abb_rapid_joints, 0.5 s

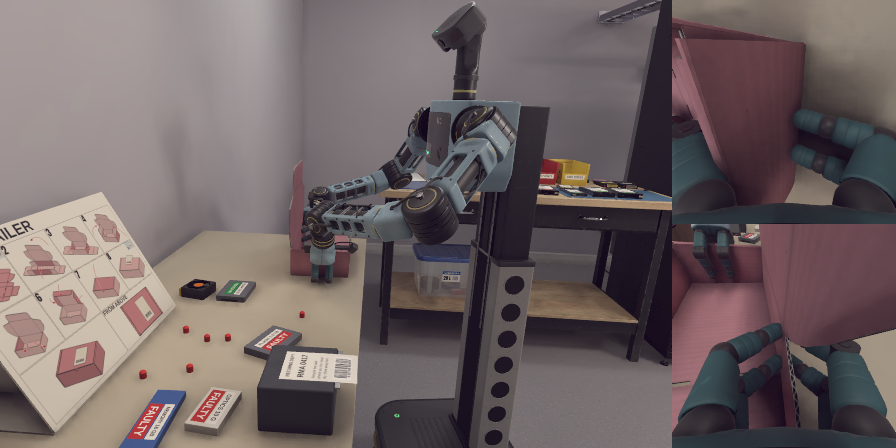R joints 9 46 -26 86 119 -53 -6, 483 -179 51, 33 87 -36, 95 -31 10, 0, tips 18 -7 129, 19 6 128, -19 5 129, -19 -7 128. L joints 45 40 -71 96 79 -60 -52, 423 54 6, -5 -51 -86, 10 85 -52, 11, tips 19 14 107, 19 -13 108, -19 -13 108, -19 14 106. Torso joints 772. Base. Camera 497 1247 464, -9 -96 -25, -100 8 3
T_ROB_R: MoveAbsJ [8.7,45.9,-25.6,85.8,119.0,-53.0,-6.1], vmax, fine, tool0;
T_ROB_R: g_MoveTo 0.0;
T_ROB_R: Set_thumb [18.2,-7.2,128.8];
T_ROB_R: Set_index [18.6,6.0,127.9];
T_ROB_R: Set_middle [-18.6,5.4,128.8];
T_ROB_R: Set_ring [-18.6,-7.3,128.2];
T_ROB_L: MoveAbsJ [44.8,40.0,-71.4,95.8,79.4,-59.7,-52.3], vmax, fine, tool0;
T_ROB_L: g_MoveTo 10.6;
T_ROB_L: Set_thumb [18.6,14.3,106.8];
T_ROB_L: Set_index [18.6,-12.5,107.8];
T_ROB_L: Set_middle [-18.6,-12.6,107.7];
T_ROB_L: Set_ring [-18.6,13.7,106.0];
Set_torso [771.6];
Set_base [0.0,0.0,0.0];

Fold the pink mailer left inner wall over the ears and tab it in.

T_ROB_R: MoveAbsJ [8.7,46.3,-26.0,86.6,118.3,-52.3,-5.1], vmax, fine, tool0;
T_ROB_R: Set_thumb [17.8,3.3,124.4];
T_ROB_R: Set_index [19.6,-22.0,107.1];
T_ROB_R: Set_middle [-17.6,-21.8,108.8];
T_ROB_R: Set_ring [-17.6,22.2,105.4];
T_ROB_L: MoveAbsJ [48.2,44.1,-68.5,104.7,80.7,-65.2,-43.2], vmax, fine, tool0;
T_ROB_L: g_MoveTo 16.9;
T_ROB_L: Set_thumb [18.6,17.2,107.4];
T_ROB_L: Set_index [18.6,-14.7,107.9];
T_ROB_L: Set_middle [-18.6,-14.7,107.9];
T_ROB_L: Set_ring [-18.6,15.7,106.3];
Set_torso [770.7];
Set_base [0.0,0.1,0.0];
